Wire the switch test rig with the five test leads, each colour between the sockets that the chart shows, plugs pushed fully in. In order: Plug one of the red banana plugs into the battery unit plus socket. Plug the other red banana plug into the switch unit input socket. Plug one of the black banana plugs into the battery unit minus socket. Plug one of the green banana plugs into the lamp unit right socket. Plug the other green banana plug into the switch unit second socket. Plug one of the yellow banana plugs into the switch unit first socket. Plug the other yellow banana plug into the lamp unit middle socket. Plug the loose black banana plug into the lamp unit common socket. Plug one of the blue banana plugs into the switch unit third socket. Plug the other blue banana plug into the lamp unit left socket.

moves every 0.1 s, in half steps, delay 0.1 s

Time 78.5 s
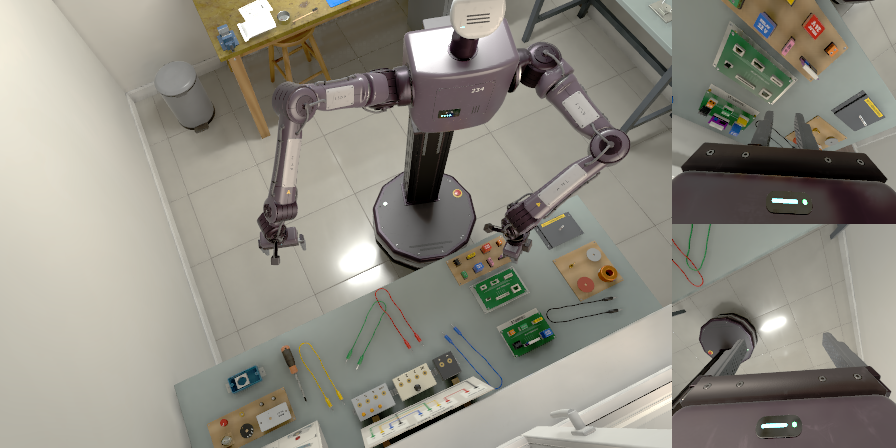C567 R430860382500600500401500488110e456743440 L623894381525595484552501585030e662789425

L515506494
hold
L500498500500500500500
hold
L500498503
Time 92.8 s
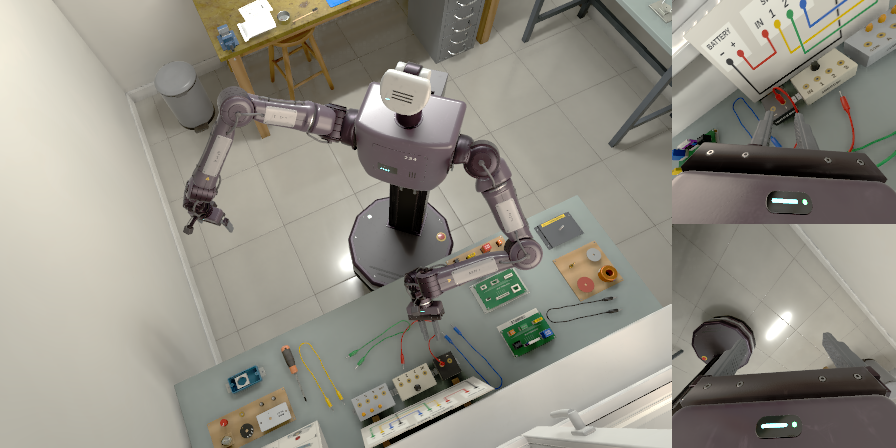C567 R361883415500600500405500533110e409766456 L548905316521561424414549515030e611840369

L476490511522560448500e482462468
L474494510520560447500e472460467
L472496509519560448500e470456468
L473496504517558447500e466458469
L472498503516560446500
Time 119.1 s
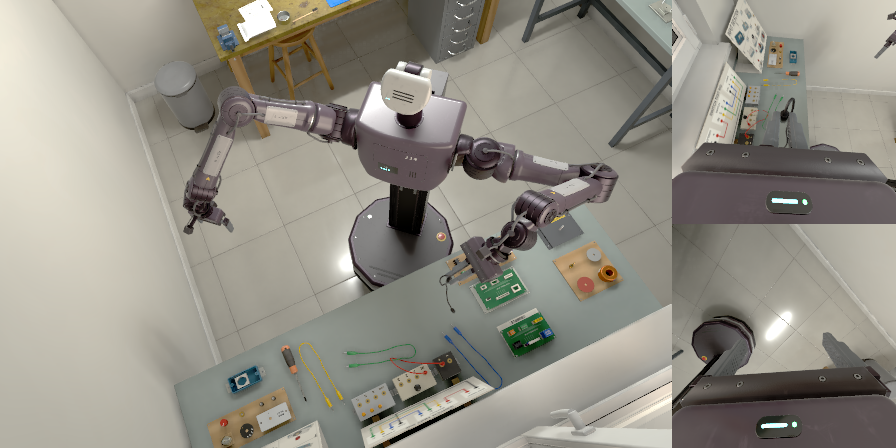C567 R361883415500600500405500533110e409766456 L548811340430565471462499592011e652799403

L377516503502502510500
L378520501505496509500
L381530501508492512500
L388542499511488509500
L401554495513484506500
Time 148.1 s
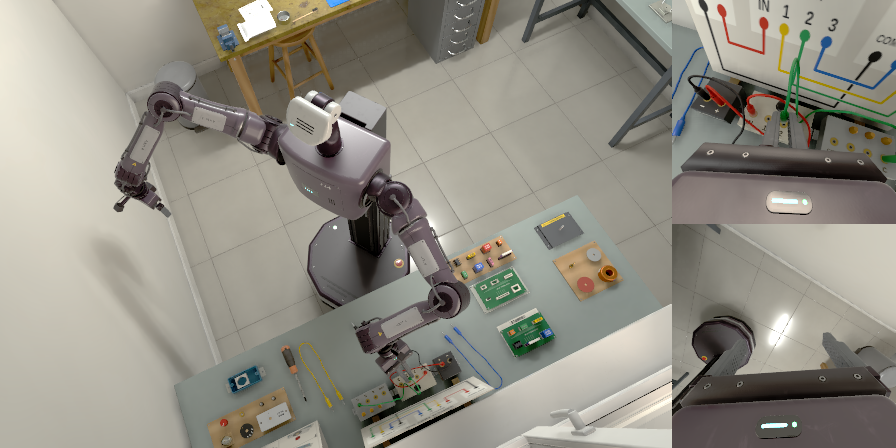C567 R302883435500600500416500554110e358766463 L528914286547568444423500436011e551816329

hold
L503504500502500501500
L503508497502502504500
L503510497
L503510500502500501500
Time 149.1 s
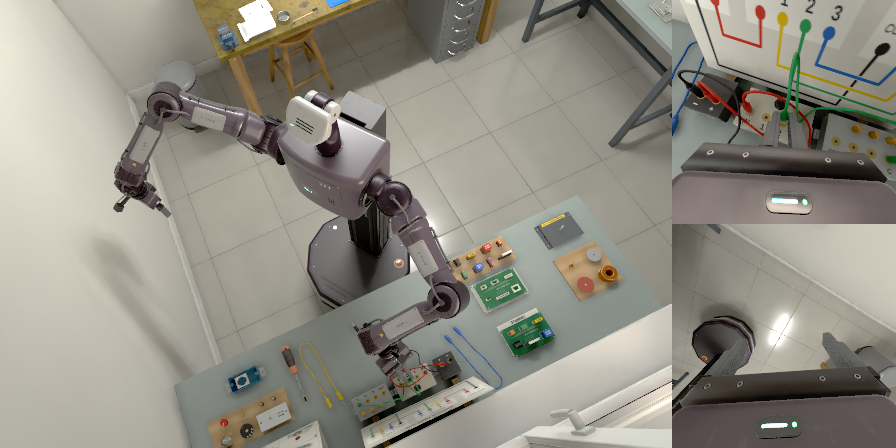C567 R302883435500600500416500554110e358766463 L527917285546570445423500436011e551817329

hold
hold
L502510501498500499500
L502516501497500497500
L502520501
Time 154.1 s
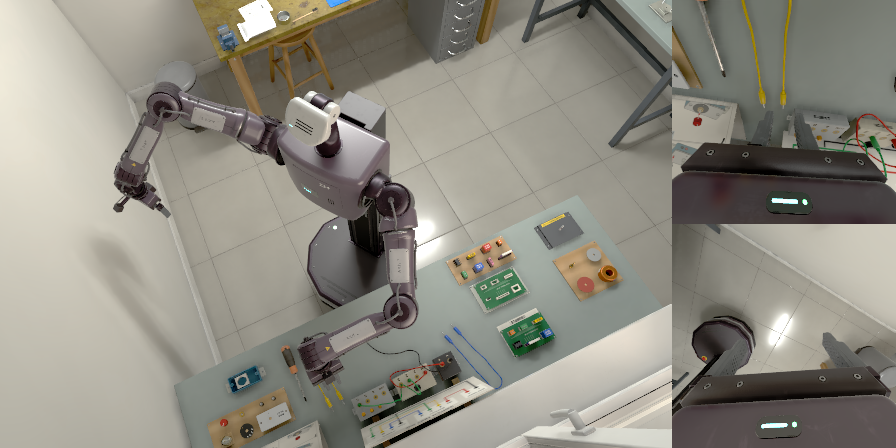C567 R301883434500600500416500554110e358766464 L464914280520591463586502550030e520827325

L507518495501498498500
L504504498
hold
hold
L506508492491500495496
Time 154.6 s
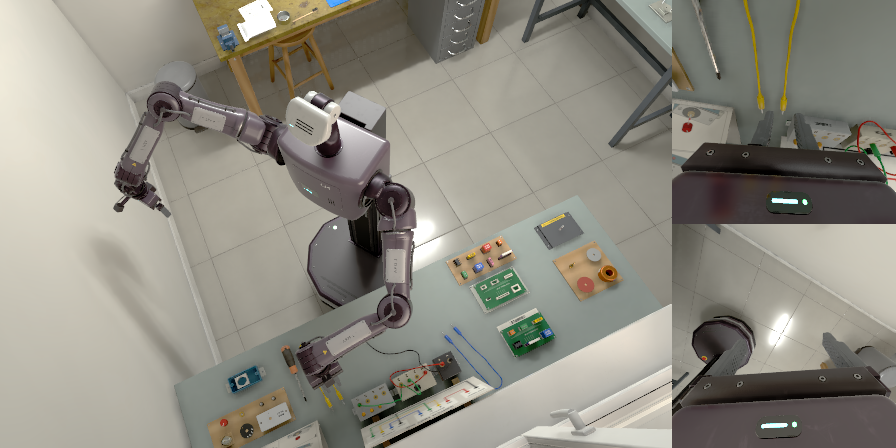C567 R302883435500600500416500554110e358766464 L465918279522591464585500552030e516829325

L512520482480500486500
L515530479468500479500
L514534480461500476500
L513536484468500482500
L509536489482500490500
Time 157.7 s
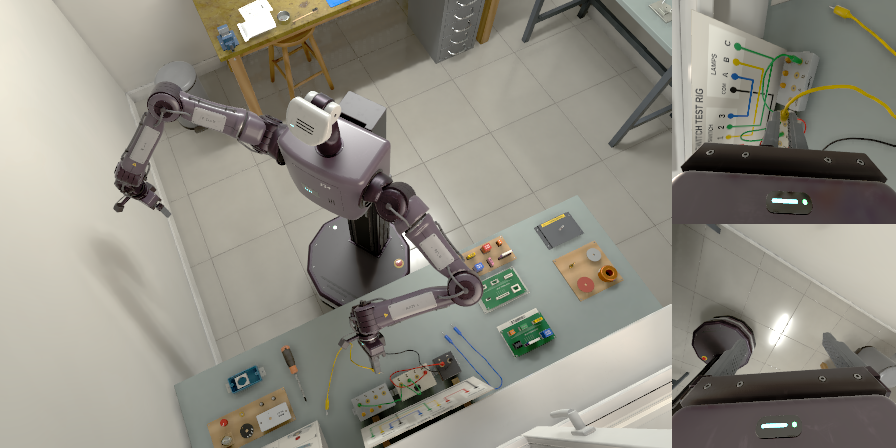C567 R302883435500600500416500554110e358766463 L502899292515573433450564558011e565822339

L558490530486442548500
L559490525486442548500
L562490522486442545500
L563490518485442544500
L566492505483444540500
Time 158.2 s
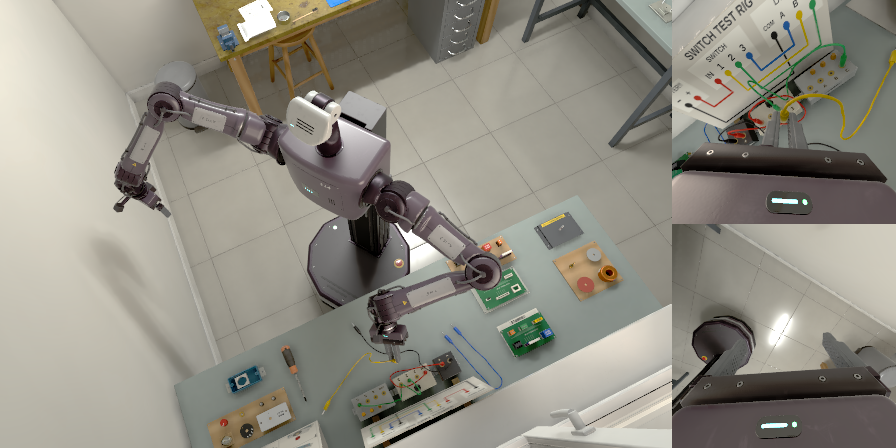C567 R302883435500600500416500554110e358766463 L518897299519572433407535511011e576812348

L564496491482448535500
L552504468482456529500
L538518451484464523500
L525540456493476515500
L514558473499486507500
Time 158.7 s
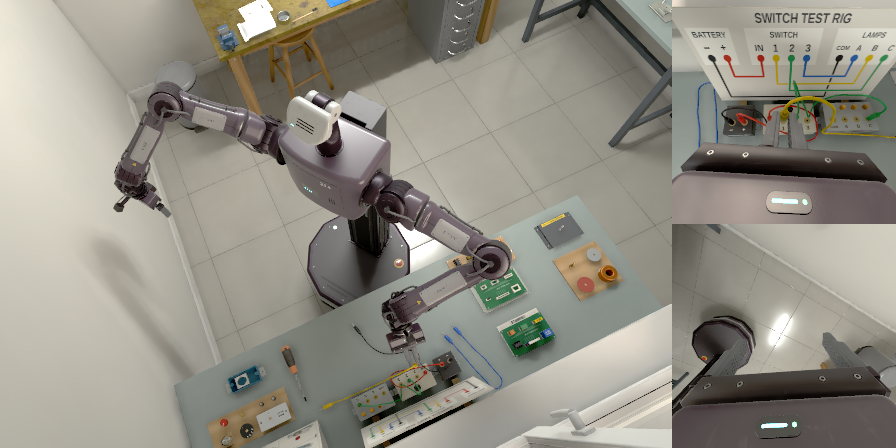C567 R302883435500600500416500554110e358766463 L532898293528568432407503464011e580806352

L507560488
L504552498
L503540503
L502528501
L503514500
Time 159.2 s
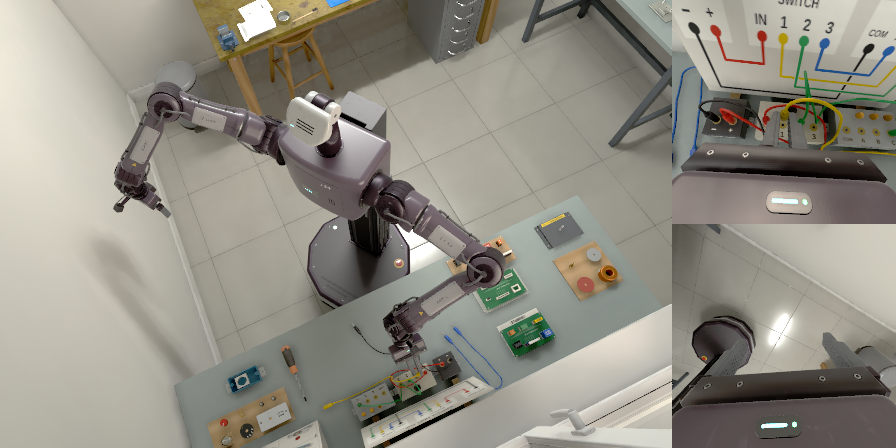C567 R302883434500600500416500554110e358766463 L534912289531569434409500458011e577813349

hold
hold
hold
hold
L499500502
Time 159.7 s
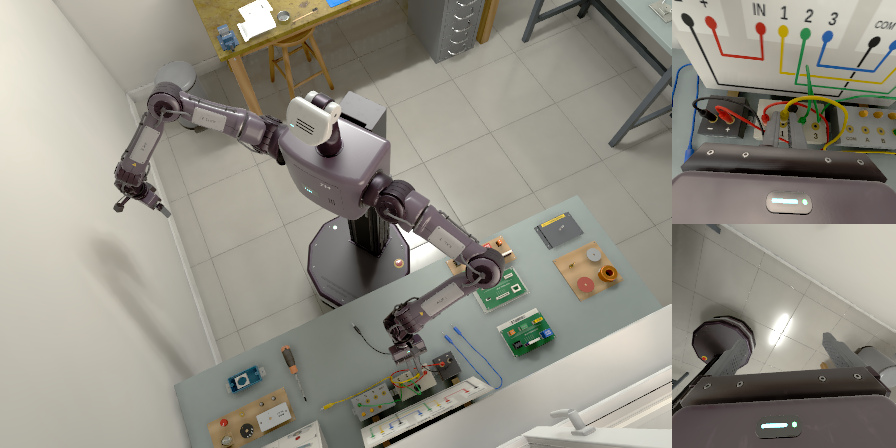C567 R302883434500600500416500554110e358766463 L534914289530569434409500458011e577814349

hold
hold
hold
L501504498502500501500
L503510497503500503500
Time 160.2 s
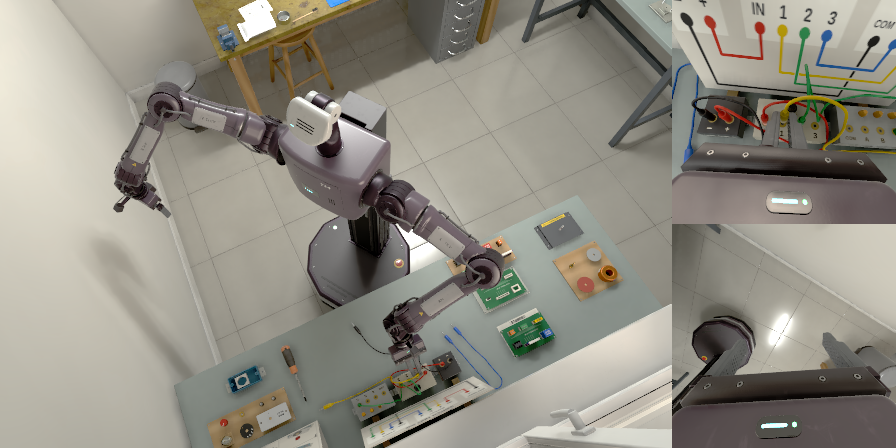C567 R302883434500600500416500554110e358766463 L534914289530569434409500458011e577814349

L504510498
L503510500
L502510501
L502510501
L502512501
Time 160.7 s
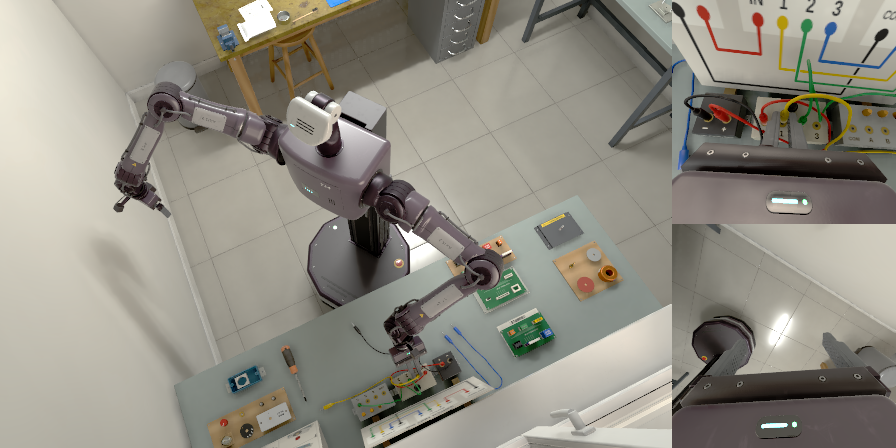C567 R302883435500600500416500554110e358766463 L534917288530570435409500458011e576815349

L502516501
hold
L501506498502500501500
hold
hold
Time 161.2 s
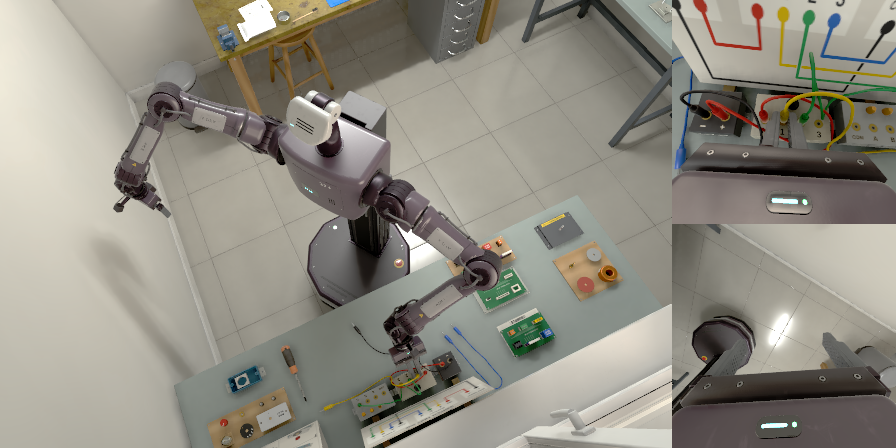C567 R302883434500600500416500554110e358767463 L534919288530570435409500458011e576817349

hold
L500506500497500500500
L502514501496500499500
L502520501
L502526501
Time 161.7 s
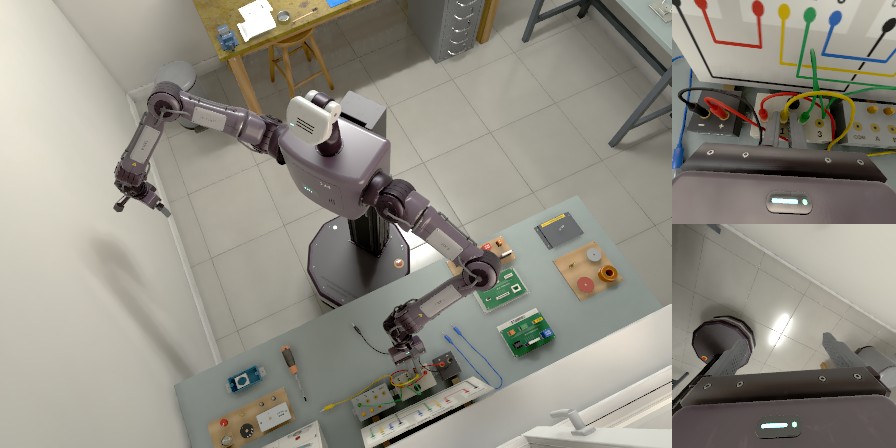C567 R302883435500600500416500553110e358766463 L534920288531568434409500458011e575818348

L503528500
L501526498
hold
L501520498
L503512500
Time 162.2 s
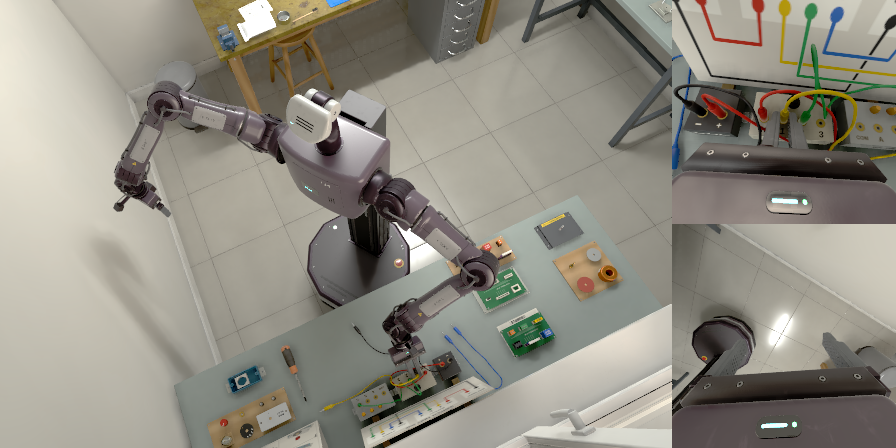C567 R302883435500600500416500554110e358766463 L534921288532567433410500457011e574819348

L503506500
L502502501
L502498501
L502498501500500500500
hold
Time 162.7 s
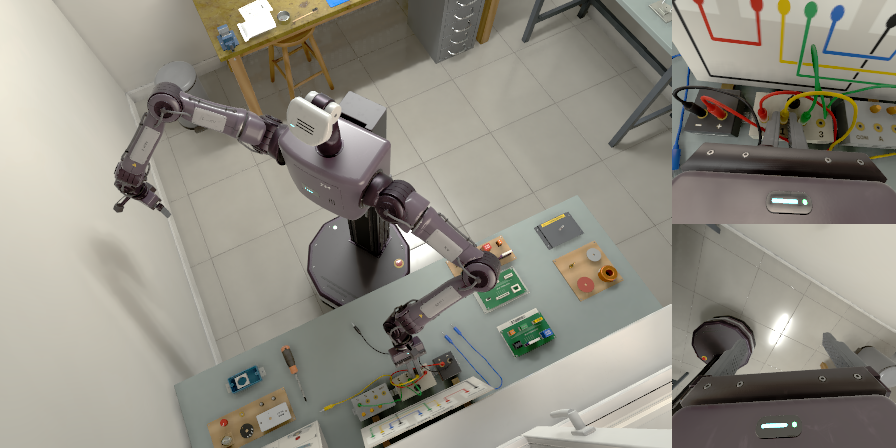C567 R302883434500600500416500554110e358767463 L534921288531569434409500458011e575818348

hold
L500492500
L500490503
L499496504
L499504504
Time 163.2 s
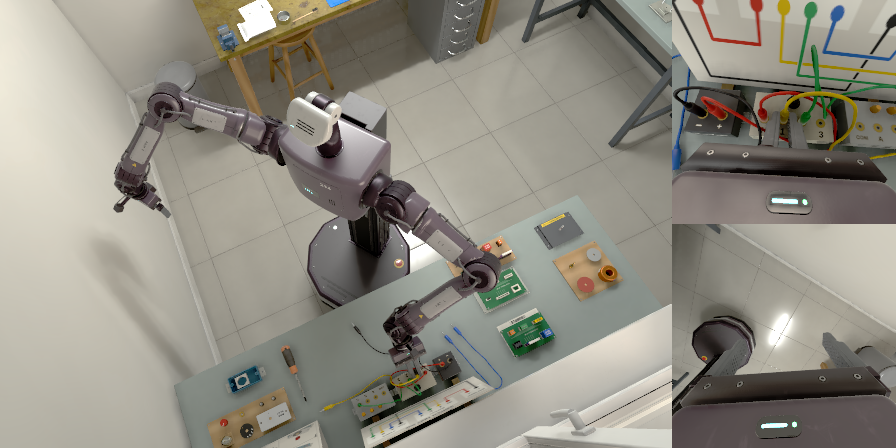C567 R302883434500600500416500554110e358766463 L534921288531569434409500458011e575818348

L499514504e491510492
L499520504e489510491
L500522503
L503522503
L502522501
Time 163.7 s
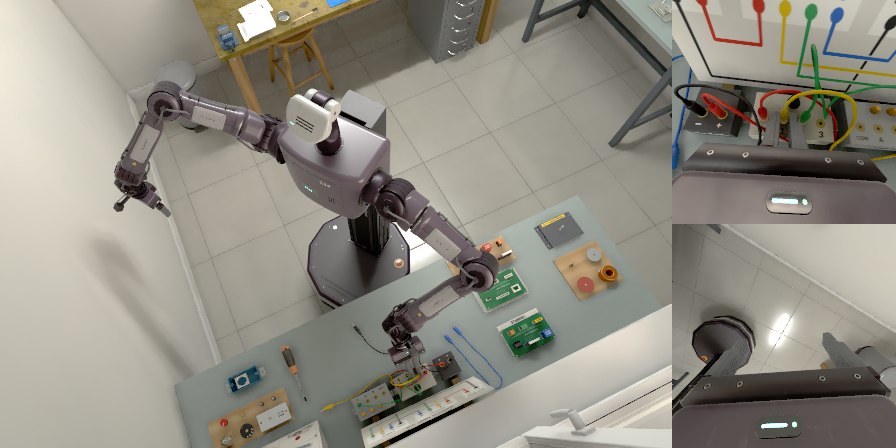C567 R302883435500600500416500553110e358766463 L534921288532566433410500457011e574819347

L500522500
L501522498
hold
L503514500
L502506501
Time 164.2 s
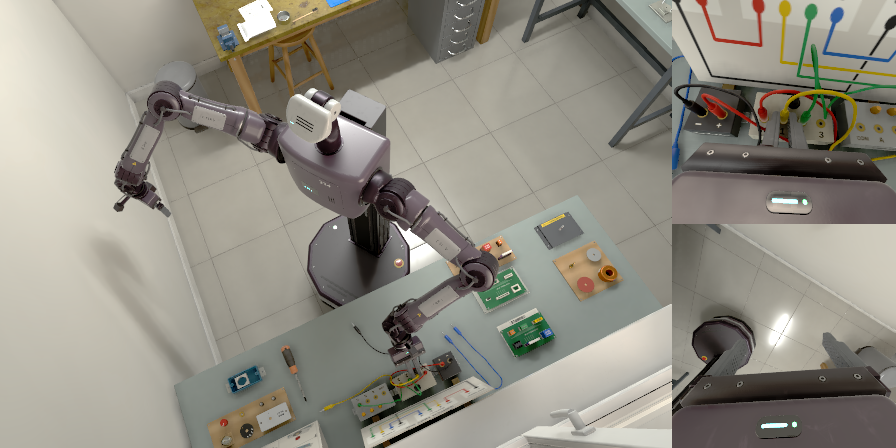C567 R302883435500600500416500553110e358766463 L534921288532567433410500457011e574819347

L502502501
L502498501
hold
hold
hold
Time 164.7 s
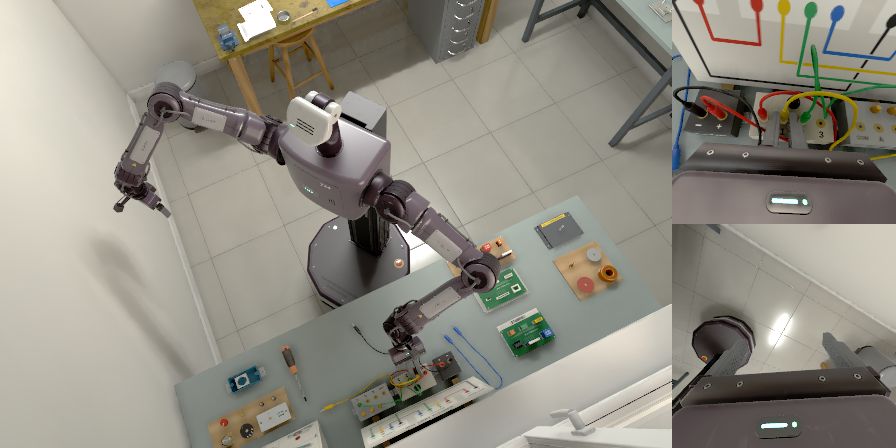C567 R302883434500600500416500554110e358766463 L534921288531568434409500458011e575818348

hold
L499494502494500498500
L499488504490500497500
L499486504
hold
L499500504
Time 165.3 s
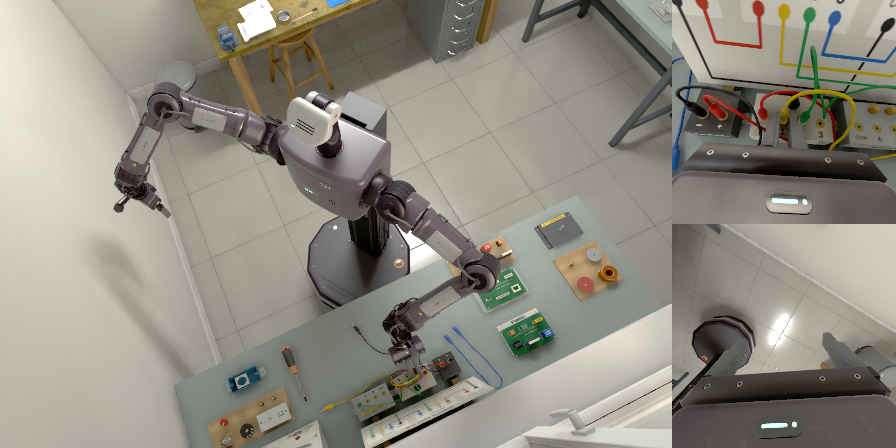C567 R302883434500600500416500554110e358766463 L534920288532566432409500458011e575818348

L499514504498500499500
L500522503
L500528503
L502528501
L503528500
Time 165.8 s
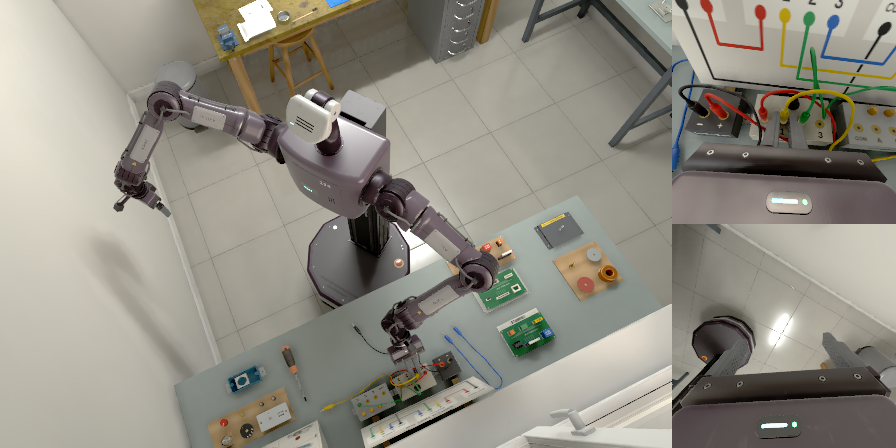C567 R302883435500600500416500553110e358766463 L534920288534563430410500457011e574820347

hold
L503520500
L502514501
L502506501
L502500501
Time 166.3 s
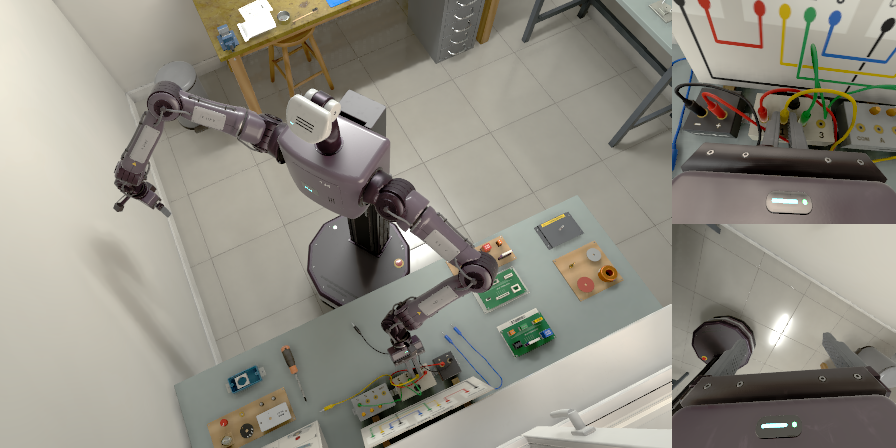C567 R302883435500600500416500554110e358766463 L534921288533563430410500457011e573820347

L500498503
hold
hold
hold
hold
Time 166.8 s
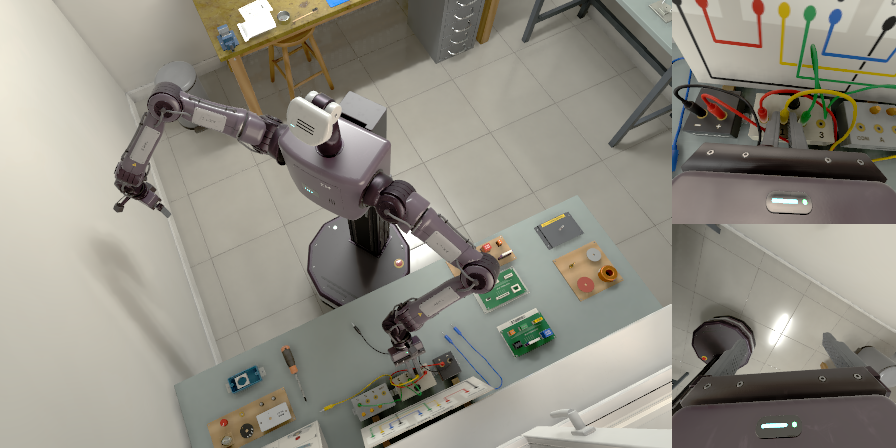C567 R302883434500600500416500554110e358766463 L534921288532565431409500458011e574819348

L500498503500502500510
L500498503500502500508
hold
hold
hold
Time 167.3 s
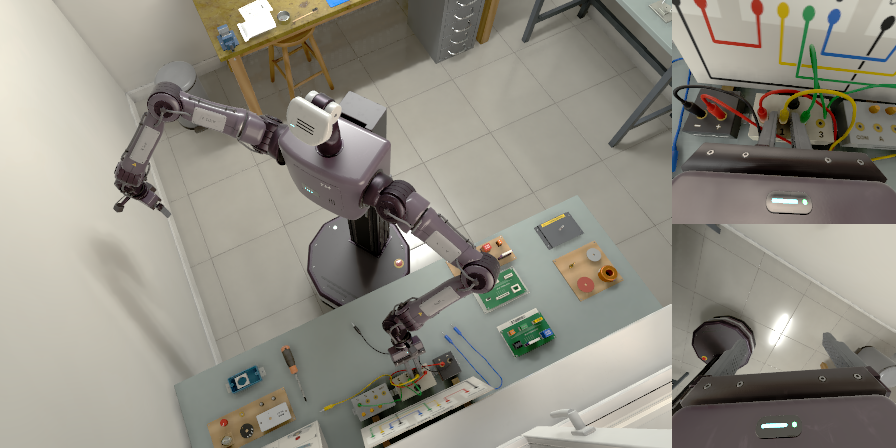C567 R302883434500600500416500554110e358766463 L534921288532565431409500458019e574819348

hold
L500498503
L496488515
L488478531500500500511
L480466550
L475456559501506496500
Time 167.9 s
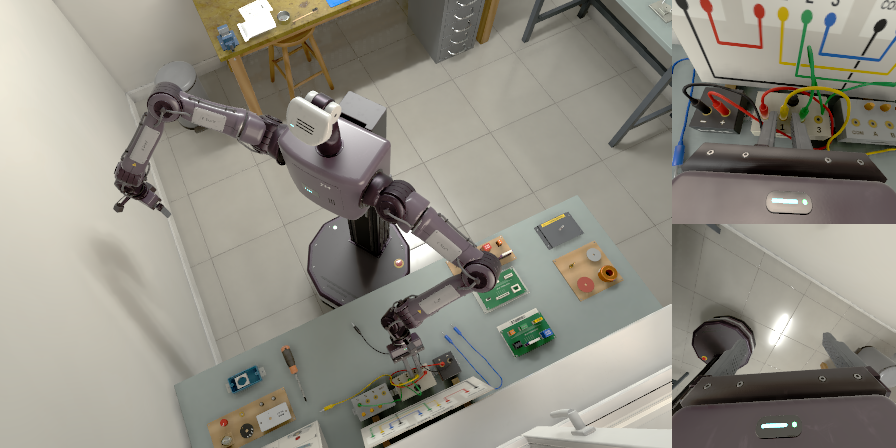C567 R302883434500600500416500554110e358766463 L533918291532565431409500458019e575818348

L475452559510524482500
L477454554517540470500
L475464531520552462500
L471476507521558458500
L469488493521562455500
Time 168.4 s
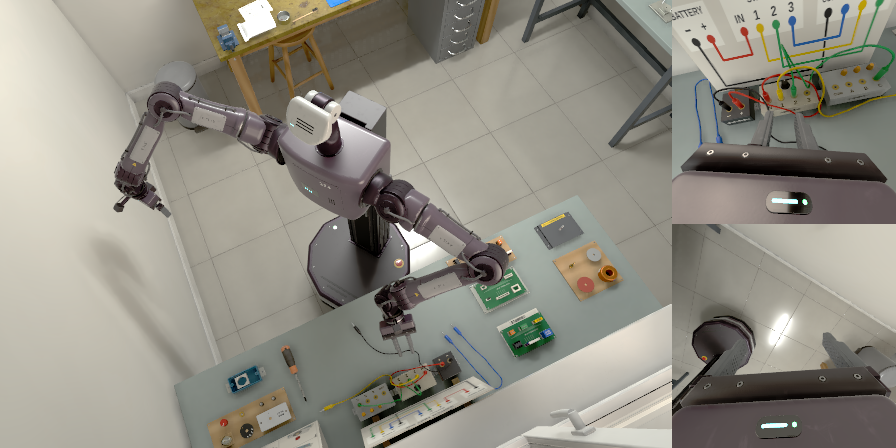C567 R302883435500600500416500554110e358766463 L525906305526567430404522486030e579810351

L467492483521564455500
L469496478520566457500
L471496476517568457500
L472496477517568457500
L471496476516568459500
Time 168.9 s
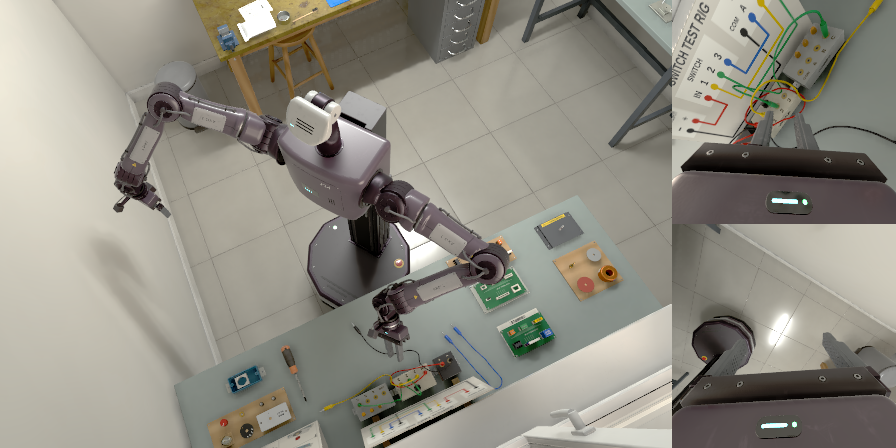C567 R302883434500600500416500554110e358766463 L516904300512572431432556547030e579809351

L471498476514570457500
L469498475513572459500
L470498473510574462500
L469498472508574465500
L469498475505576465500
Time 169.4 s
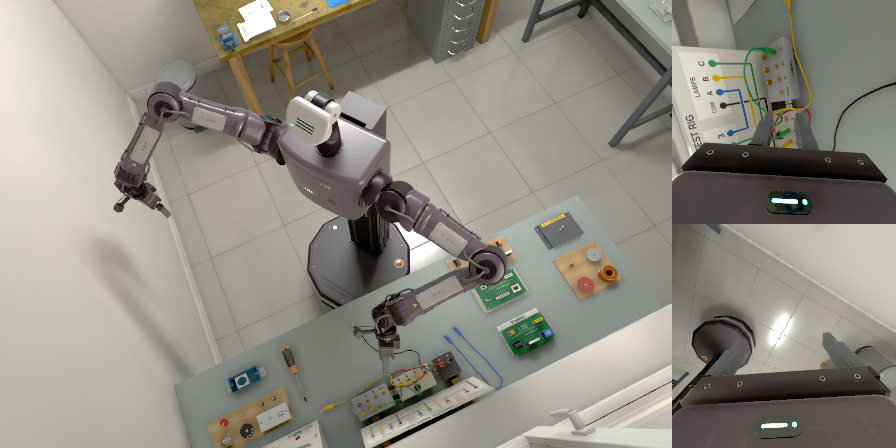C567 R302883434500600500416500554110e358766463 L507904293497578438501562578030e578808350

L466498475504576467500
L467500473501576467500
L467500473498578470500
L465500474496578473500e482506480
L465502477493578474500
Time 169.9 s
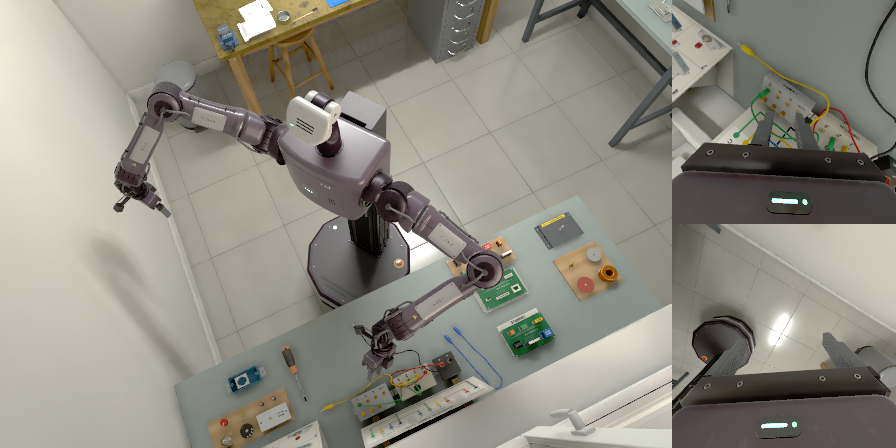C567 R302883434500600500416500554110e358766463 L498904286480583448570549552030e576810347

L463500475489580476500
L468504479489574478500
L480500486492546488500
hold
hold
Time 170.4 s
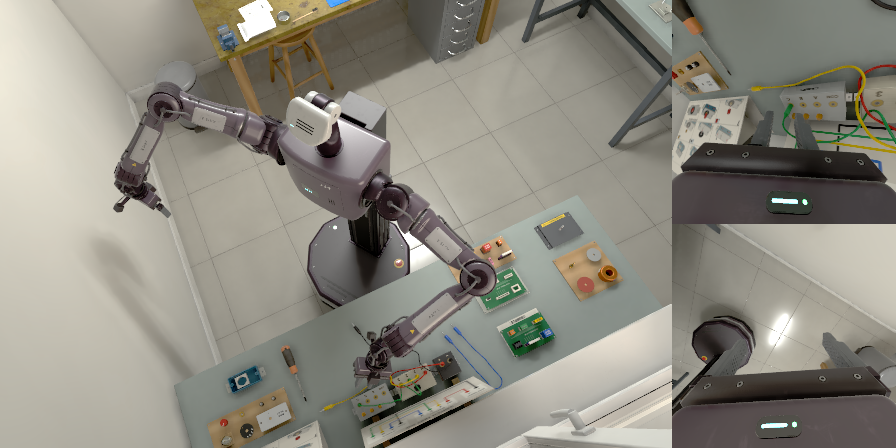C567 R302883434500600500416500554110e358766463 L489905279467585459594534494030e571813343

hold
hold
hold
L485504493492534491500
L467508483484566482500
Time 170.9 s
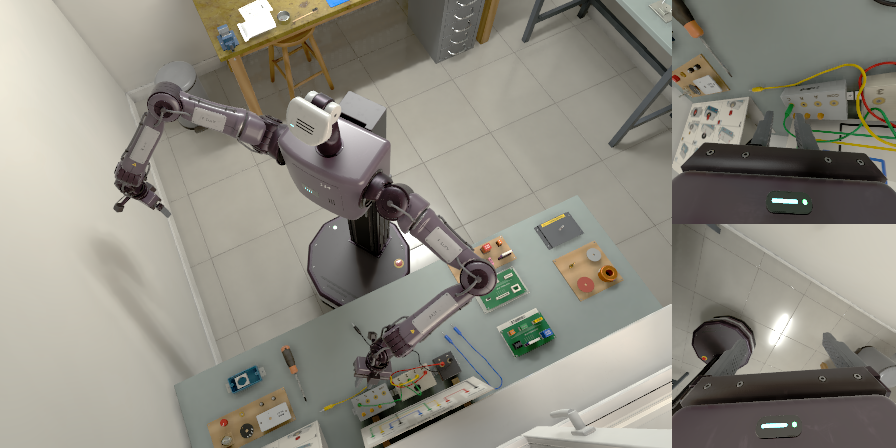C567 R302883435500600500416500554110e358766463 L488905279466585459594533490030e571812343

L461510478480578481500
L461512478477578484500
L461516476476576485500
L459520477476572488500
L459528477479558494500
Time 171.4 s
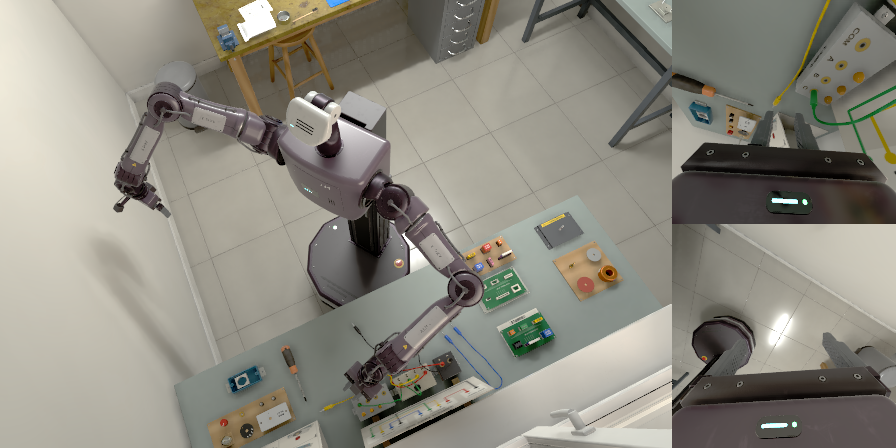C567 R302883434500600500416500554110e358766463 L477909273454584471565509425030e563817337

L464536478484544495500
L474536484490524497500
L485532493497508500500
L496518499
L500504500500500500500
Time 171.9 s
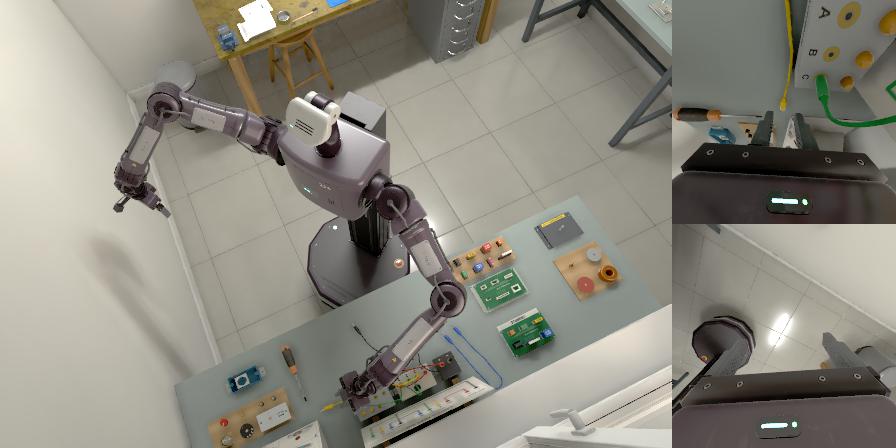C567 R302883434500600500416500554110e358766463 L469918269449583477542500409030e553823332

hold
hold
L485508496500500500496
L469518488
L457532483
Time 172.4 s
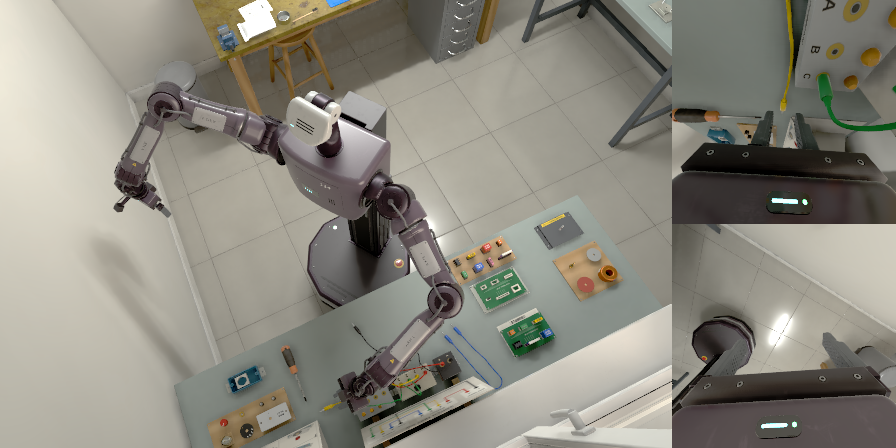C567 R302883435500600500416500554110e358766463 L467920268449583477542500409030e551824331

L455544482499502502500
L469544488
L487534494500500500500
L498524499
L502518501
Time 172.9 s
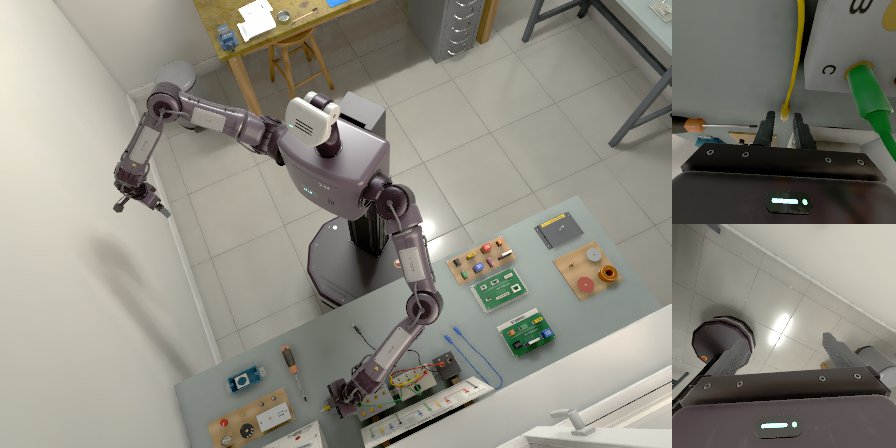C567 R302883434500600500416500554110e358766464 L458930264449583477541500409026e537831328

L502510501
L502504501
hold
L502502501500500500474
hold
hold
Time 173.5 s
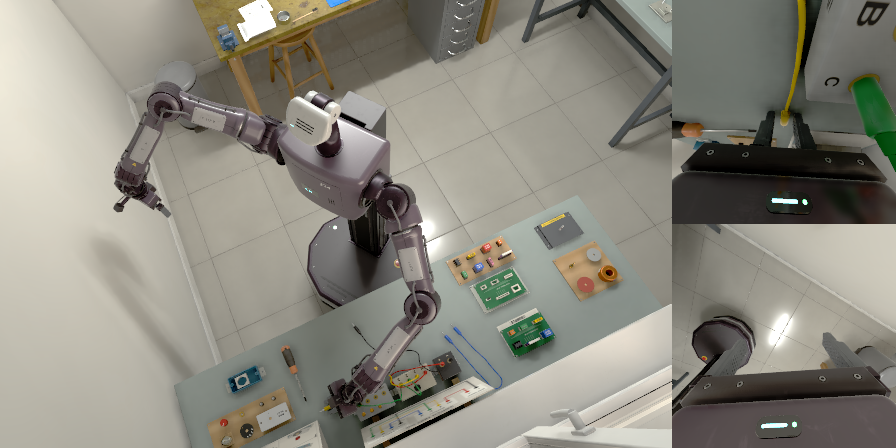C567 R302883435500600500416500554110e358766463 L459932264449583477541500409026e535833329

hold
hold
hold
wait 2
L502484501
L500464503
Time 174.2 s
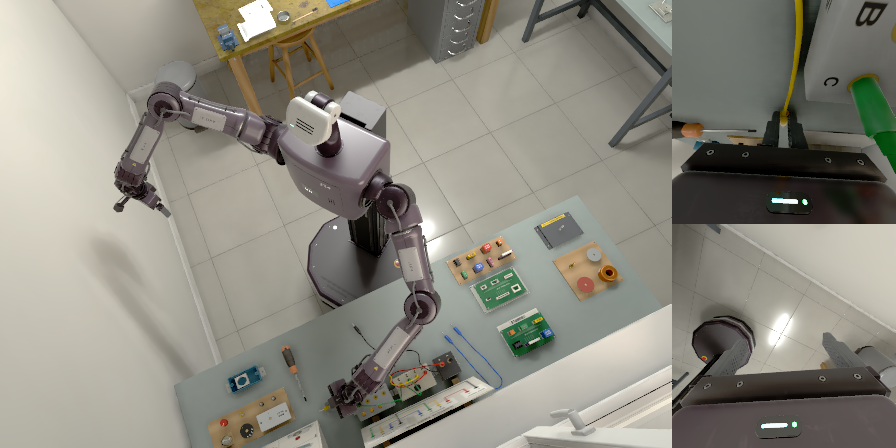C567 R302883435500600500416500554110e358766463 L459932264449583477541500409011e535832329

L502442504498502496500
L504428508496508486500
L504418514489516473500e504444483
L504416521483524461500
L505422532478530454500
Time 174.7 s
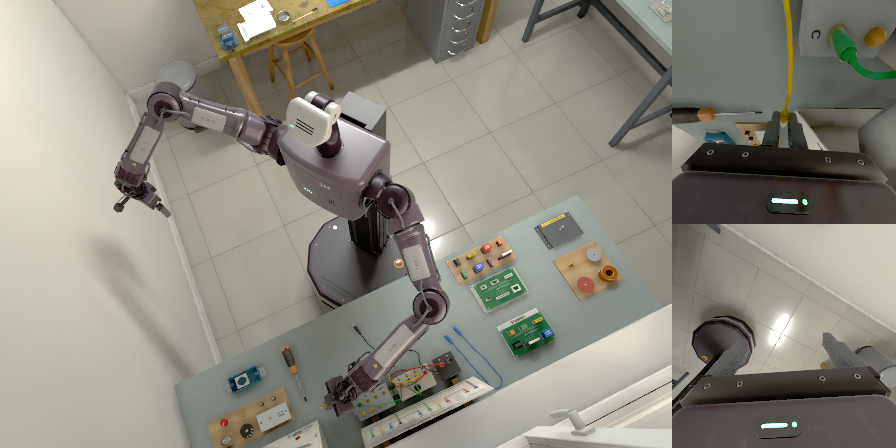C567 R302883435500600500416500554110e358766464 L459916266456587476535492407011e541823327

L507436545475538451500
L513456557474544450500
L518472566475548451500
L531480564475550451500
L542482553474550453500
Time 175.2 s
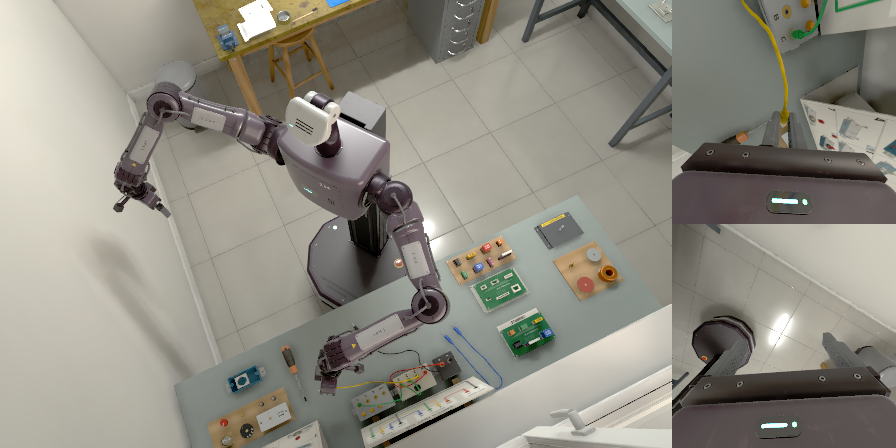C567 R302883435500600500416500554110e358766464 L461901278486592465489463408011e539812324

L556482535472548452500
L566482517472546452500
L571482498472544449500
L572484484470540448500
L566490469473534444500e478492492
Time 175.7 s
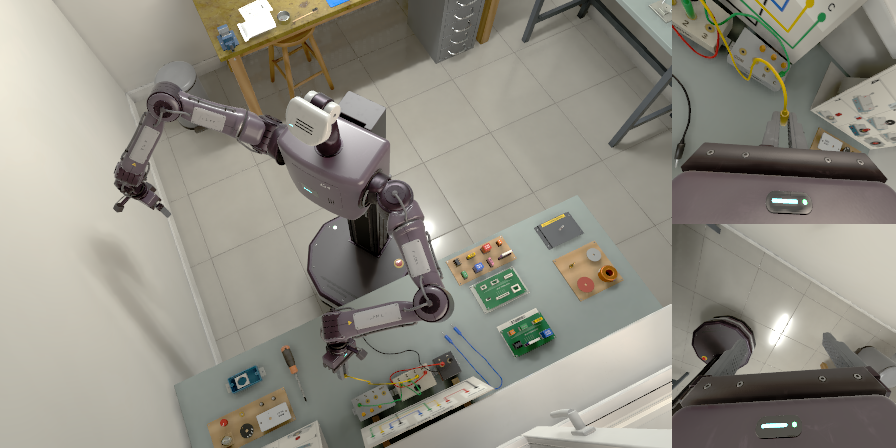C567 R302883435500600500416500554110e358766463 L476896286506582443434460436011e540807324

L559498456475528441500
L547506443478518441500
L537520442483506448500
L524542458489498463500
L516560477494492479500
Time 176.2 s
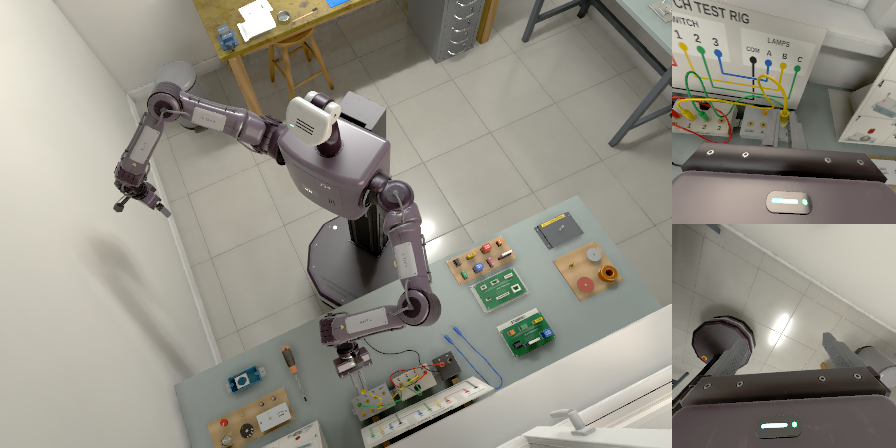C567 R302883435500600500416500554110e358766463 L490897273529559424409492460011e529809321

L509562492496494492500
L504554498
L503540500
L504528501
L502516501
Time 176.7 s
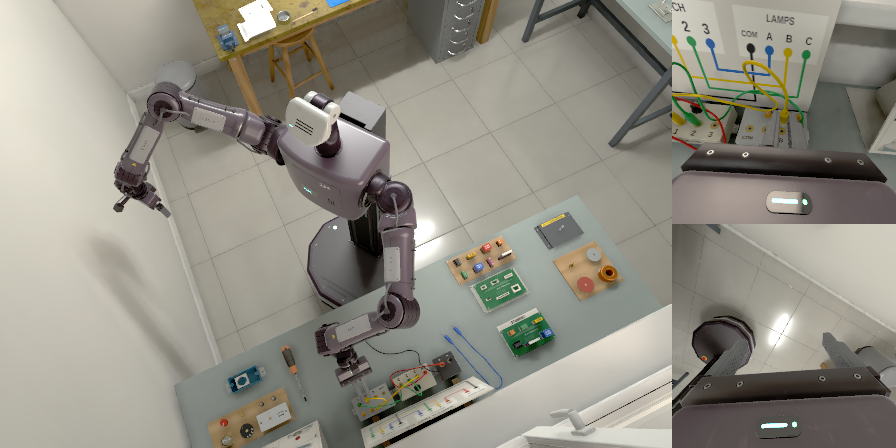C567 R302883435500600500416500554110e358766464 L492912269537553423410500457011e518819322

hold
hold
hold
L506504499503498503500
L505510497506498502500
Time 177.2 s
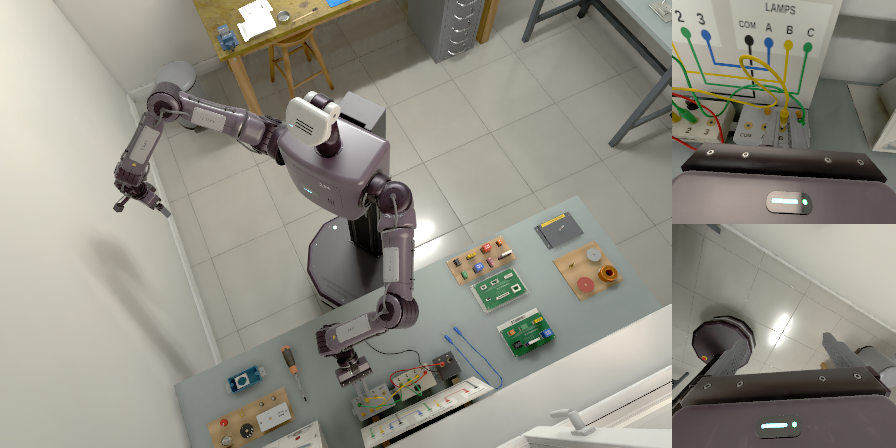C567 R302883435500600500416500554110e358766464 L492914269537553424410500457011e517819322

L504510498
L503508500
L502510501
L502510501
L504510501
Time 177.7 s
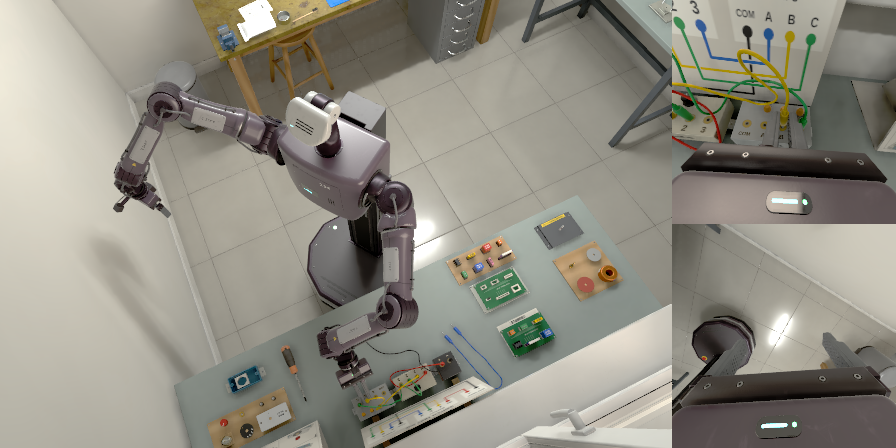C567 R302883435500600500416500554110e358766464 L493917268537555425410500456011e517820322

L502510501
L502508501
hold
hold
L503512503499500502500
